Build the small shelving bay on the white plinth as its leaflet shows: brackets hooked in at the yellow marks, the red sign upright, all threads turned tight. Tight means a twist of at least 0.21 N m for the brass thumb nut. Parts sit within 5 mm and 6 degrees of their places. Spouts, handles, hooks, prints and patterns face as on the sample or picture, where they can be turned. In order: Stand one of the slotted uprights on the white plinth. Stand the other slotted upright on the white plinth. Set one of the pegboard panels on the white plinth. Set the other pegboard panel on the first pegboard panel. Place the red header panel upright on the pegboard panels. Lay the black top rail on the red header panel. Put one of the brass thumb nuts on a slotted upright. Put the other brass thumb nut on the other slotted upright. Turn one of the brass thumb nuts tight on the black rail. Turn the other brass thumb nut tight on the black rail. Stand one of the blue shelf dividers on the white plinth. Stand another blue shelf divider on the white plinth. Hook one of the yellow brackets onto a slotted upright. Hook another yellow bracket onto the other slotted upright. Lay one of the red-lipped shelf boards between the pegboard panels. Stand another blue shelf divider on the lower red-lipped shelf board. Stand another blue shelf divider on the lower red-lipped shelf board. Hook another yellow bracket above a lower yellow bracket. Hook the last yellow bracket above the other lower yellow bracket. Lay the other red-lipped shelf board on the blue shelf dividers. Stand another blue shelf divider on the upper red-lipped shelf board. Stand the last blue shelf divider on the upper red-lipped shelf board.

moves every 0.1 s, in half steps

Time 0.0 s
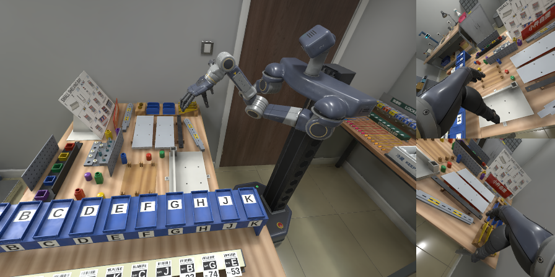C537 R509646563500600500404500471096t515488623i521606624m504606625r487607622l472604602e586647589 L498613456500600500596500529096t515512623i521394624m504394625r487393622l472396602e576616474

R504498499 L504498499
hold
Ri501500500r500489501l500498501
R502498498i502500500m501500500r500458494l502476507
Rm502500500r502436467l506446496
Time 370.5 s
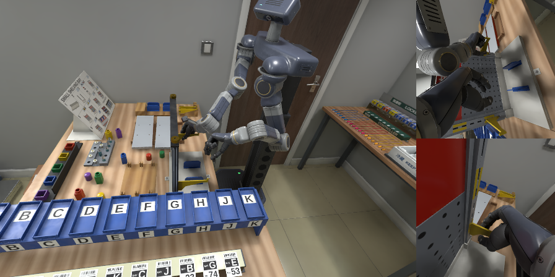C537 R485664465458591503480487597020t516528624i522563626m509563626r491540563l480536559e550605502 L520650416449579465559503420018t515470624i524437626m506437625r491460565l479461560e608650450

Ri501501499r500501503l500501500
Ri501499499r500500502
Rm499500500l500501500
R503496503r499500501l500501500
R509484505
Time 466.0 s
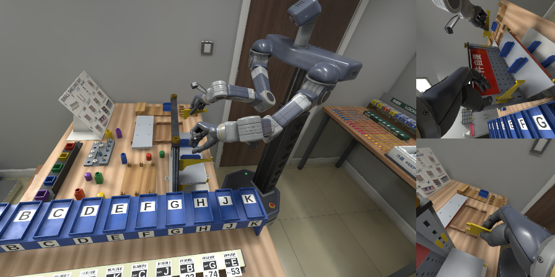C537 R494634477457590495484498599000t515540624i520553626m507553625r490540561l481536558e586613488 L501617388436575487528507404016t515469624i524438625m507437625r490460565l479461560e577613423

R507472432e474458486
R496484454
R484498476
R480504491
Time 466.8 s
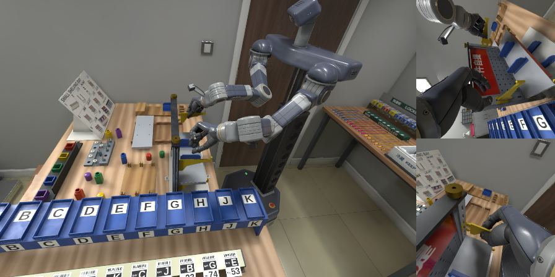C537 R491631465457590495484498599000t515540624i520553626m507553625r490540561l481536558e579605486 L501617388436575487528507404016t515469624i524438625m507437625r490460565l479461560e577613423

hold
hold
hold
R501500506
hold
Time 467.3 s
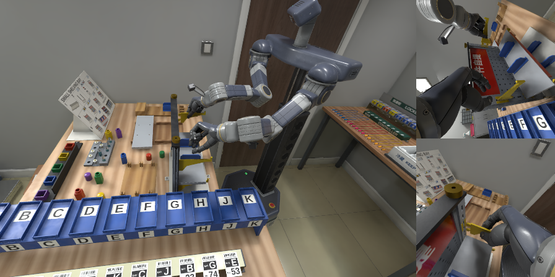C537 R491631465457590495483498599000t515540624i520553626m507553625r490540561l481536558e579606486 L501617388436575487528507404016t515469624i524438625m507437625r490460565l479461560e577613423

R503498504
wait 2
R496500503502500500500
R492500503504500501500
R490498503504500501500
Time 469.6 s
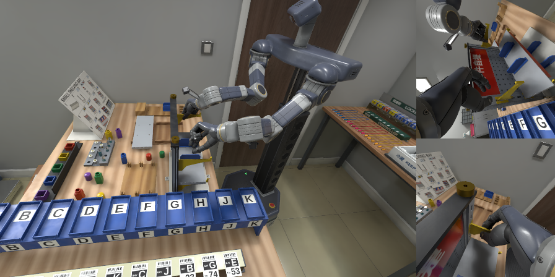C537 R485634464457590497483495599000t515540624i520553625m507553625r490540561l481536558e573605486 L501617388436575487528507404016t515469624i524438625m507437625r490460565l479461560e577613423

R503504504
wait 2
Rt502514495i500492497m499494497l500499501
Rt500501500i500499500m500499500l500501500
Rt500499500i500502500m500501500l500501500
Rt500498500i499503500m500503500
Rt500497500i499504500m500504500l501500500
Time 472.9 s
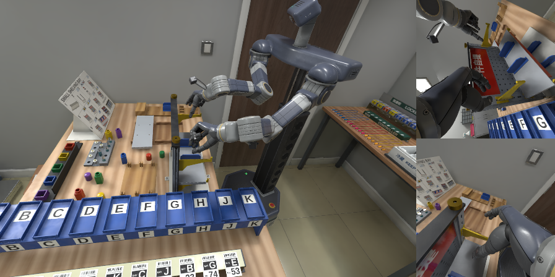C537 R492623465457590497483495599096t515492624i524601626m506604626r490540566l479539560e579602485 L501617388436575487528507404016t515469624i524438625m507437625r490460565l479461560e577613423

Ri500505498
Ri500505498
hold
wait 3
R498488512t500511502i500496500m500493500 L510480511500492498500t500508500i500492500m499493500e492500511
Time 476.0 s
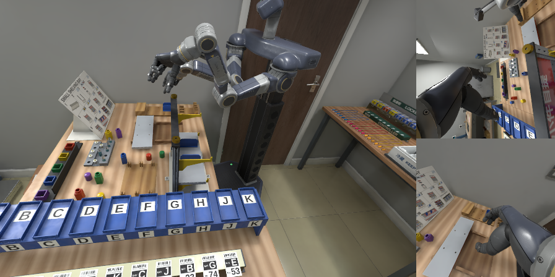C537 R452620513457590498485495599056t515511624i523582626m506582625r490540566l478540559e545606515 L462579433459582461571503430092t515507624i524399625m506400625r490460565l479461560e529597463

B520455498
B516464498
B512474499
B507486499
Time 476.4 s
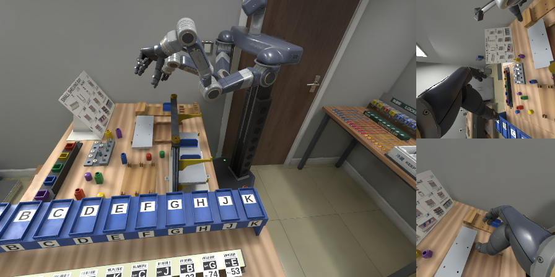C537 R437620526457590498485496599056t515511624i523582626m506582625r490540566l478540559e532606527 L447579446459582461571502430092t515507624i524399625m506400625r490460565l479461560e515597475

hold
hold
hold
hold
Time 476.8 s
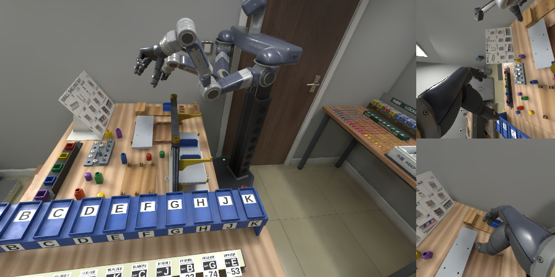C537 R438619526457590498485495599056t515511624i523582626m506582625r490540566l478540559e531606527 L448579445458582461571503430092t515507624i524399625m506400625r490460565l479461560e514597475

hold
hold
hold
hold
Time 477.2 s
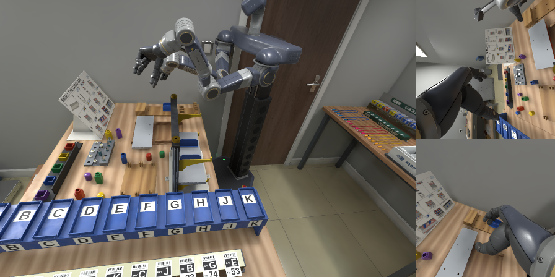C537 R437620526457590498485495599056t515511624i523582626m506582625r490540566l478540559e530606528 L446579446459582461571502430092t515507624i524399625m506400625r490460565l479461560e514597475

hold
E506500
R501500504 E527498
E559496
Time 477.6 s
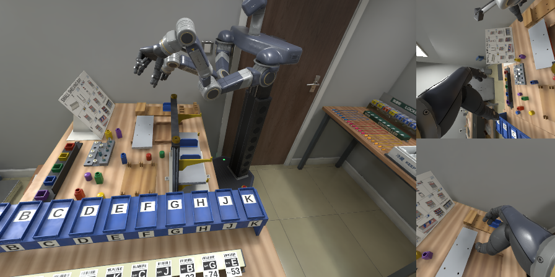C537 R437619526457590498485495599056t515511624i523582626m506582625r490540566l478540559e530606528 L447579445459582461571503430092t515507624i524399625m506400625r490460565l479461560e514597475

E593493
E617491
L502498504 E628490
E622491
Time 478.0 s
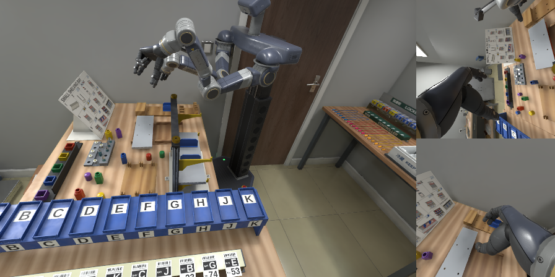C537 R437620526457590498485495599056t515511624i523582626m506582625r490540566l478540559e530606528 L447579445459582461571503430092t515507624i524399625m506400625r490460565l479461560e514597475

E601492
E566495
hold
hold
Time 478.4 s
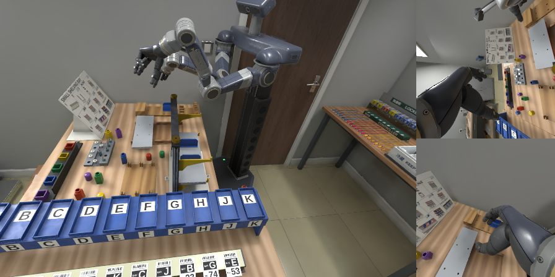C537 R437620526457590498485495599056t515511624i523582626m506582625r490540566l478540559e530606528 L447579446459582461571503430092t515507624i524399625m506400625r490460565l479461560e514597475

hold
hold
hold
hold
R498506506500496500500 L501502511503494497500
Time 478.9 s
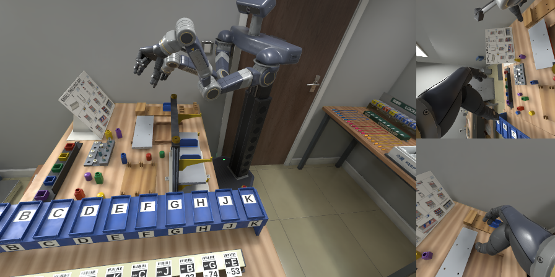C537 R437620526457590498485495599056t515511624i523582626m506582625r490540566l478540559e530606528 L447579446459582461571503430092t515507624i524399625m506400625r490460565l479461560e514597475

R495514509502490501500 L499506520507488495500
R493524512503482503500 L495510532510482490500
R490532515505478504500 L494516539513476487500
R489538514505476504500 L490524541514472486500
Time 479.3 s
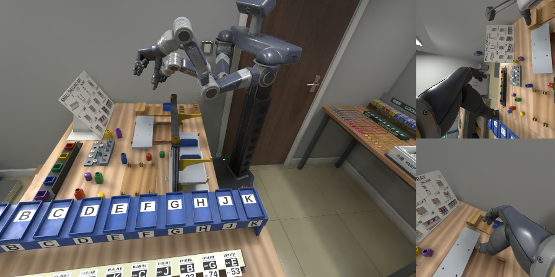C537 R435625528456590495474493596056t515511624i523582626m506582625r490540566l478540559e533612529 L446582451469588463580503440092t515507624i524399625m506400625r490460565l479461560e512598479

R487538515505476504500 L487530538514470486500
R487538515504476501500 L481536536513468487500
R487538515504476501500e511530515 L478540533512468489500
R486538517506476502500e511528515 L477544531510468490500
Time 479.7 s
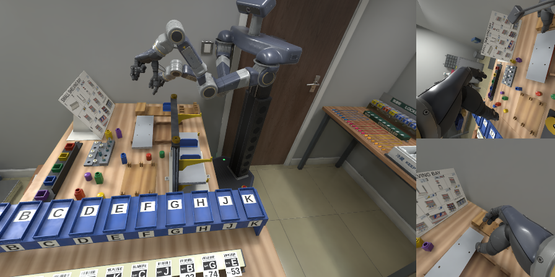C537 R432633531456589490457489590056t515511624i523582626m506582625r490540566l478540559e537620533 L442590459487594467592499461092t515507624i524399625m506400625r490460565l479461560e511601485

R487538515507476501500 L476548529510466490500
R487536515507476501500 L474550528511466493500
R486536517506478499500 L474552525509466495500
R488536518507478498500 L474556522509466495500
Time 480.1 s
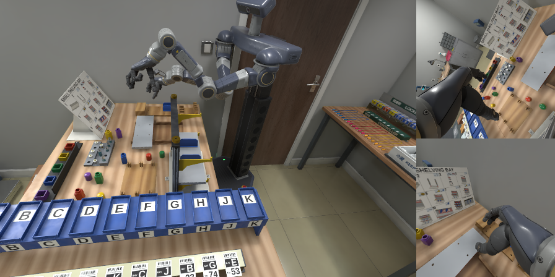C537 R429642533458590487442484580056t515511624i523582626m506582625r490540566l478540559e538627537 L437601464500596473599496485092t515507624i524399625m506400625r490460565l479461560e511605491

R488536518507478498500 L472556521508466496500
R488534518507478498500 L474558520507464498500
R488534518507480498500 L474558520508464499500
R489534517507480498500 L473560517508464499500
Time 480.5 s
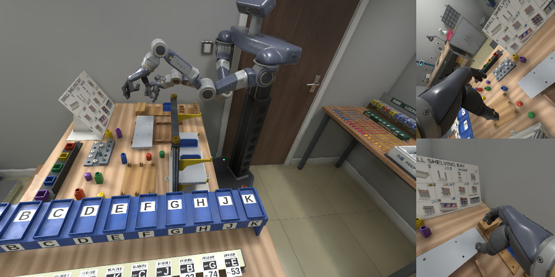C537 R425650537462592486429481568056t515511624i523582626m506582625r490540566l478540559e538632541 L431614469509598481599493512092t515507624i524399625m506400625r490460565l479461560e511609495

R489534517508480496500e494512511 L475562515507464501500
R489532517507480495500 L479560513507464504500
R489532517507480495500 L480560512507464504500
R489530517507480495500 L481560513507466504500
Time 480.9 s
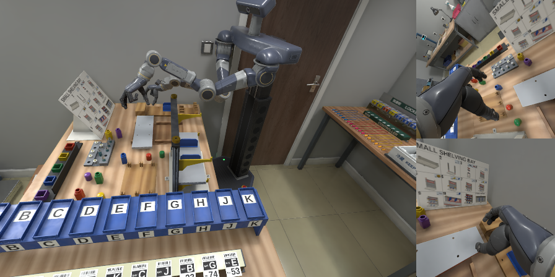C537 R423657540468594485419481555056t515511624i523582626m506582625r490540566l478540559e537636544 L425628472512599490592492538092t515507624i524399625m506400625r490460565l479461560e512611498

R489530517507480495500 L483560512507466504500
R489528517507480495500 L487560510509464505500
R489528517508482494500 L490558510509464508500
R489528517508482494500 L492558509509466508500
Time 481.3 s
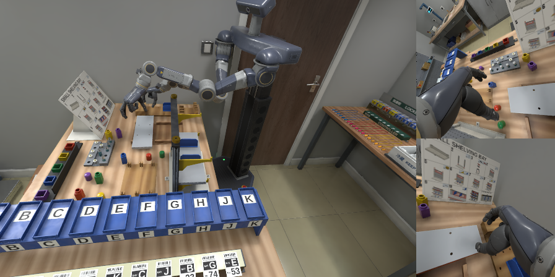C537 R420664544474596487411482541056t515511624i523582626m506582625r490540566l478540559e534638547 L422642474510599500579492560092t515507624i524399625m506400625r490460565l479461560e512612500

R492528516505482494500 L494558508509466508500
R492528516505482494500 L496556507509464508500
R489526517506482492500 L499554507508464509500
R489526517506484492500 L504552508510466510500
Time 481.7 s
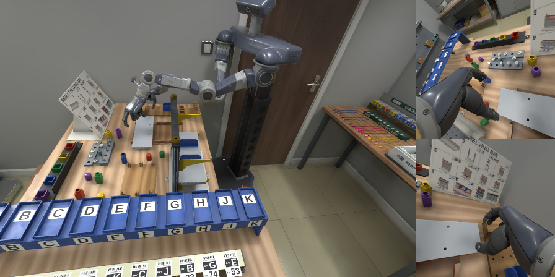C537 R418671547481598488405485528056t515511624i523582626m506582625r490540566l478540559e529641550 L420654476504600509561491579092t515507624i524399625m506400625r490460565l479461560e513614501

R492526516506484492500 L505550507511468509500
R493524515505482491500 L509550508512466510500
R490522515504484493500 L512548507511466512500
R490522515504484493500 L515548507511468512500
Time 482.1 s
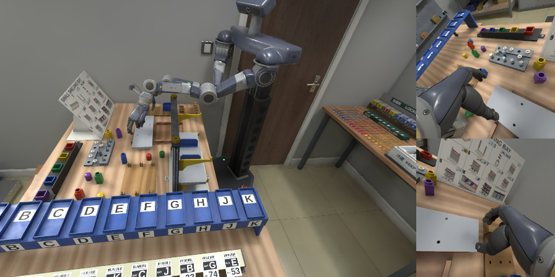C537 R415677551489599490402491515056t515511624i523582626m506582625r490540566l478540559e524642552 L421666478493598517540488591092t515507624i524399625m506400625r490460565l479461560e515618503

R492522516505484491500 L516544506511468512500
R492522516505484491500 L522544505513468513500
R491522514505484491500e470492502 L525542505513468513500
R491520514504486493500 L525538505512472510500
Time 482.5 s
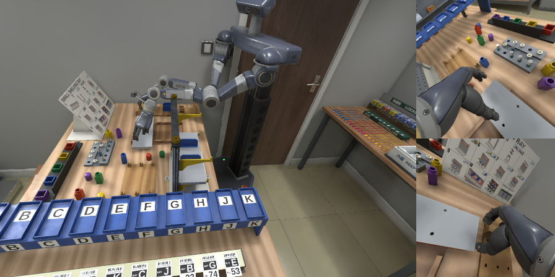C537 R413682554497600493400497503056t515511624i523582626m506582625r490540566l478540559e518641553 L424676479479595522519482597092t515507624i524399625m506400625r490460565l479461560e519626504

R494516513502488494500 L520532504511476509500
R496516517503492497500 L515528504506484508500
R498518522 L509522505503492505500
L506512502502498501500
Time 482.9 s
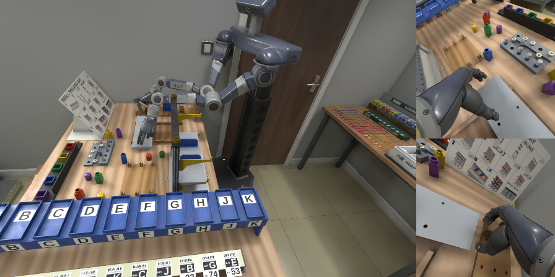C537 R412686558501600495400500496056t515511624i523582626m506582625r490540566l478540559e515642555 L426682480470592524507477597092t515507624i524399625m506400625r490460565l479461560e522631505

R501502506500500500500
hold
hold
hold
R503498500 L503498500
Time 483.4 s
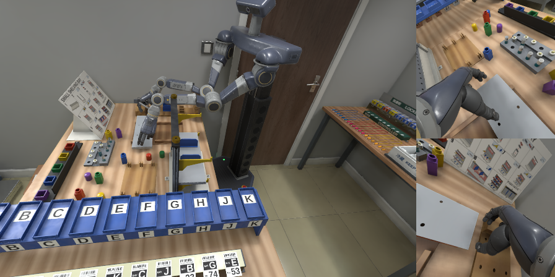C537 R412686559501600495400500496056t515511624i523582626m506582625r490540566l478540559e514642556 L426683480471592524507477597092t515507624i524399625m506400625r490460565l479461560e522631505

hold
R504498498
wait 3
Rm498493501
Rm497494502
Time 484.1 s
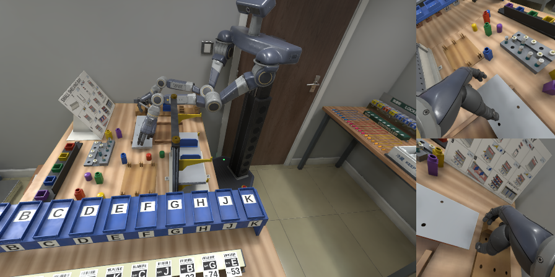C537 R412686558501600495400500496055t515511624i523582626m506581625r490540566l478540559e515642556 L426683480471593524508477597092t515507624i524399625m506400625r490460565l479461560e522631505

R503498500m498489497
Rm500489497
Rm501489497
Rm501489496
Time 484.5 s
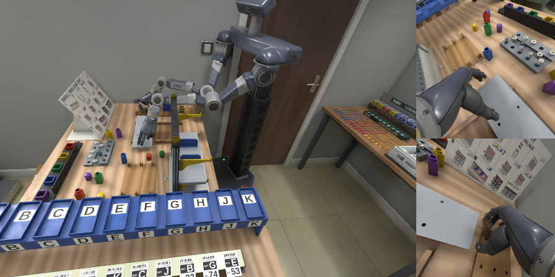C537 R412686558501600495400500496049t515511624i523582626m504567623r490540566l478540559e515642556 L426683480471592524508477597092t515507624i524399625m506400625r490460565l479461560e522631505

Rm500489496
Rm500490495
Rm500490495
Rm500490494
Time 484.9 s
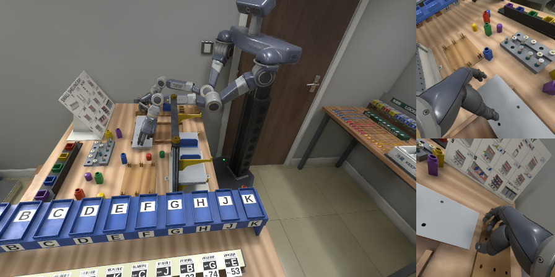C537 R412686558501600495400500496042t515511624i523582626m505554618r490540566l478540559e515642556 L426683480471593524508477597092t515507624i524399625m506400625r490460565l479461560e522631505

Rm500491494
Rm500491493
R502500501m501492493 L503500500
R498512499m500492493 L501512498
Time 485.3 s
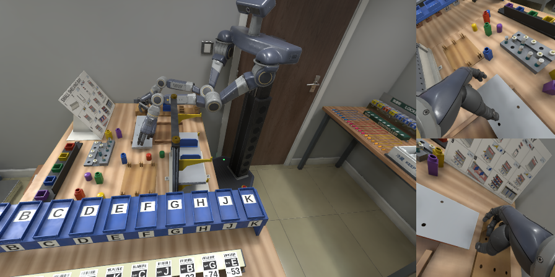C537 R412687558501600495400500496036t515511624i523582626m505543609r490540566l478540559e515642556 L426683480471593524508477597092t515507624i524399625m506400625r490460565l479461560e522631505

R495526496m500493492 L501526496500498500500
R497530497500498500500m500493492 L503528497
R500526500m500494492 L503524500
R502522501m500494492 L503522500
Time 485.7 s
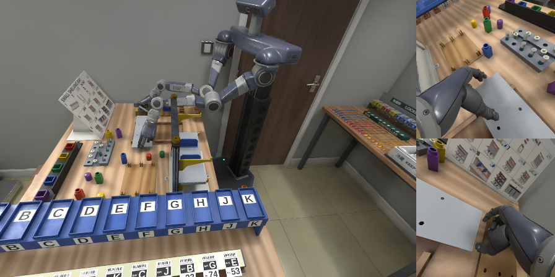C537 R411693558501600495400501495032t515511624i523582626m505534599r490540566l478540559e514643557 L426689480471593524507477597092t515507624i524399625m506400625r490460565l479461560e522630504

R501518498m500495491 L503518503
R504512493m500495491 L502510507
R505504491m501496491 L501504511
R503500490m501497492 L500498513
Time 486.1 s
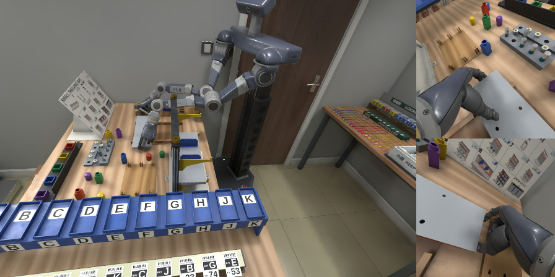C537 R411696557501600495400501495029t514511624i523582626m505528588r490540566l478540559e514643558 L426692481471593524507477597092t515507624i524399625m506400625r490460565l479461560e521629504

R505498488m500499495 L501498514
R506498487m500501496 L500498516502500501500i499503501
R504498485 L500498516i499505501m500502501
Rm500502497 L501498514i500508502
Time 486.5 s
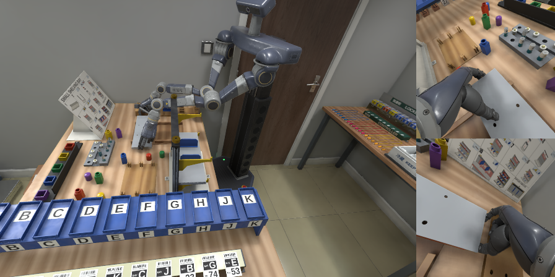C537 R411696556501600495400501496028t511512624i522582626m506527582r490540566l478540559e515643557 L425692482470592524506477597096t515507624i523393623m506395624r490460565l479461560e521629505

R505498488m500501497 Li500510503m501506502
Rm500501497 Li500512503m501508501
Rm500501497 Li500514503m501509501
R505496488m500502497 Li500515504m500510501
R505488488 L501488511i500516504m500510501
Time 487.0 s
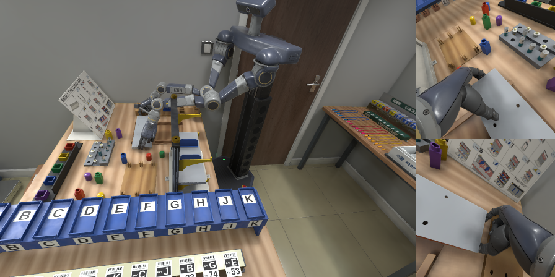C537 R411695556501600495400501496030t510512624i522583626m506530577r490540566l478540559e515643557 L426692482470593523506477597096t515507624i524394624m506396625r490460565l479461560e521629505

R505474488 L501476511i500516504m500510501
R502456488e494484482 L500458513i500517503
R503442490 L500444516i500517503m501509501
R502428501 L497430529502502501500i500517503m501509501
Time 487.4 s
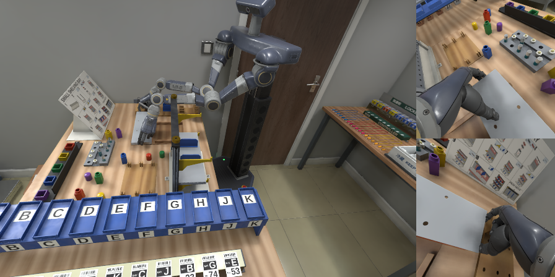C537 R411686557501600495400501496030t509512624i521583626m506530576r490540566l478540559e514641555 L426682483470593523505477597093t515507624i524397625m506399625r490460565l479461560e522630506

R499418514 L497420542i500517503
R497410523498498499500 L495412550
R497406526 L494408555m500508500e482470529
R497404526 L494406555503502500500i499517503e479462532
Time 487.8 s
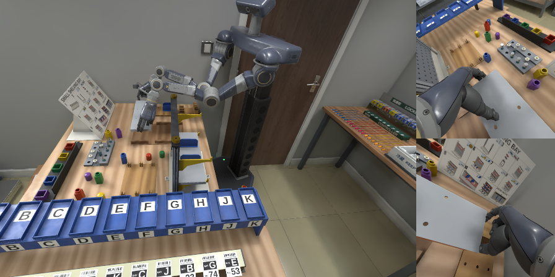C537 R410668565501600496400501496030t509512624i521583626m506530576r490540566l478540559e509637553 L424664491470593523505478597093t515507624i524398625m506400625r490460565l479461560e520627511

R498404524 L494406555i499518503
R498404524498496499500e455456486 L495406553
R497406523e453452488 L495406553
R498408522e454452493 L497410552502502501500i500518503
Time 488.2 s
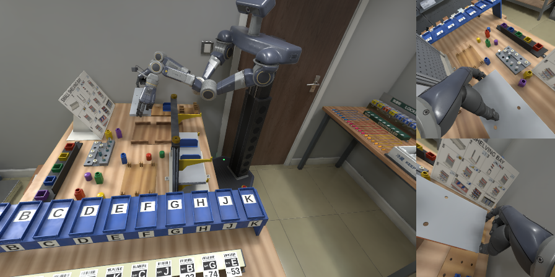C537 R408649573501600495400501496030t509512624i521583626m506530576r490540566l478540559e500629551 L423644499470593522504478597092t515507624i523399625m506400625r490460565l479461560e515618515

R499414520499496502500e456454497 L498416550
R500430513 L498434540
R500452503 L499454533i500519503m501506500
R502472494 L501476524
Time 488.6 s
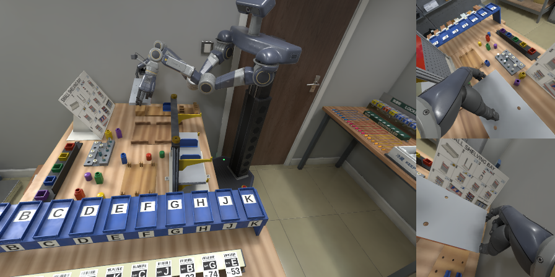C537 R407636578500600495400500495030t509512624i521583626m506530576r490540566l478540559e492621551 L422632504470593522503478598092t515507624i524399625m506401625r490460565l479461560e512610518

L502490517
hold
hold
hold
Lm500505501 B496504499
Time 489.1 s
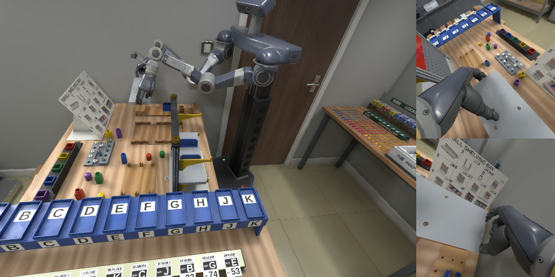C537 R407636578501600496400500495030t509512624i521583626m506530576r490540566l478540559e492621551 L423632504470593522503478598092t515507624i524399625m507401625r490460565l479461560e512609519

Li499519503 B488511497
Li499520502 B479518495
Lm500505500 B472525493
B466531491
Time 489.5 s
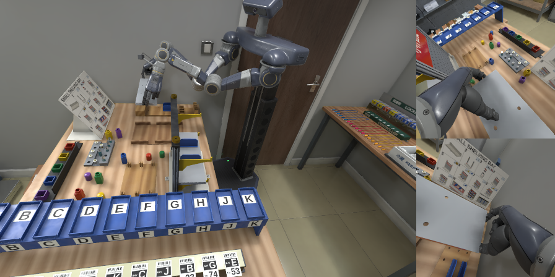C537 R420636577501600495400501497030t509512624i521583625m506530576r490540566l478540559e502621549 L434632503470593522505478597092t515507624i524399625m506401626r490460565l479461560e522610516

Lm500504500 B460537490
B455541489
B453543488
Li500520503m501503500 B452544487
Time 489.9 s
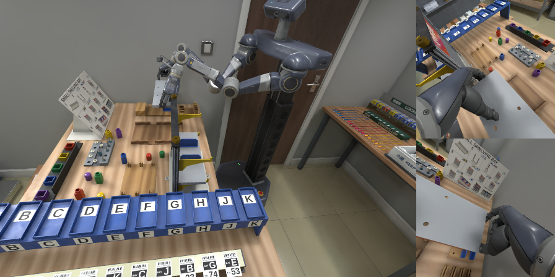C537 R447636575500600496400500501030t509512624i521583625m506530576r490540566l478540559e526621544 L458632500471593523508478597092t515507624i523399625m506401625r490460565l479461560e545610511

B452544488
B453543488
B456540489
B460537490
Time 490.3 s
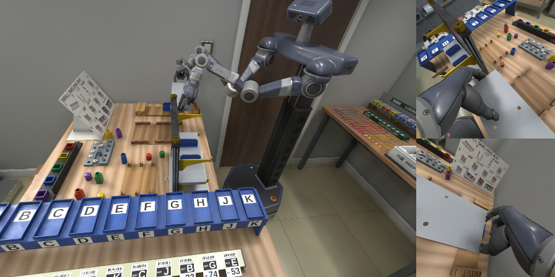C537 R474636571500600496400500504030t509512624i521583625m506530576r490540566l478540559e552621537 L482632496472593525512478597092t515507624i524399625m507400625r490460565l479461560e570609504

Li499521503m500503500 B465532491
B472525493
B479518495
B487511497
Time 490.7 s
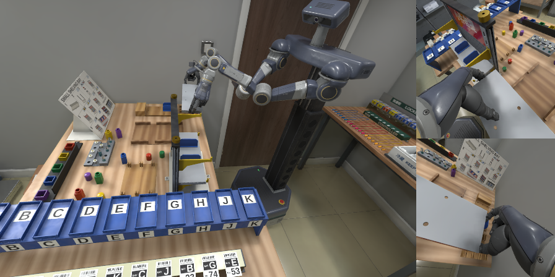C537 R489636568500600496400500506030t509512624i521583625m506530576r490540566l478540559e568621533 L496632493472593525514478597092t515507624i524399625m506400625r490460565l479461560e585609499

Li499522502
hold
hold
Li500521502m500502500
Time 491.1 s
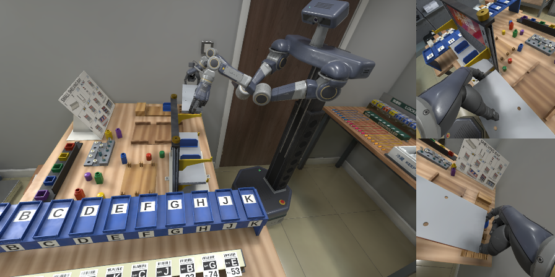C537 R488636569500600496400501506030t508512624i521583625m506530576r490540566l478540559e570621533 L495633494473593525514478597092t515507624i523400625m506401625r490460565l479461560e586609498

hold
hold
Li500521503m500501500
hold
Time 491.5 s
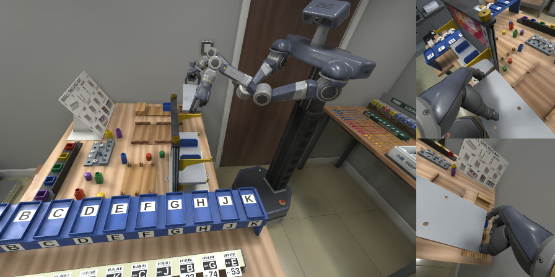C537 R489636569500600496400500506030t509512624i521583625m506530576r490540566l478540559e570621533 L496632494472593525514478597092t515507624i524399625m506400625r490460565l479461560e586609498

hold
hold
R503478492 L501480520
R505456496 L502460523503506502500i500523503
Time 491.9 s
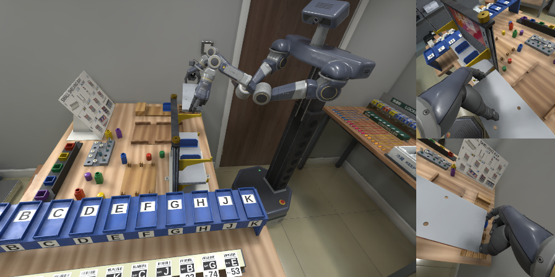C537 R488633570500600495400500506030t509512624i521583625m506530576r490540566l478540559e569620533 L495630494472593525514478597092t515507624i524399625m506400625r490460565l479461560e586608499

R505432482 L505436510503504502500m500502501
R507420459 L510422488
R509424427500496500500 L516424458504502501500
R510438404500494500500e516466460 L519440434i499523502
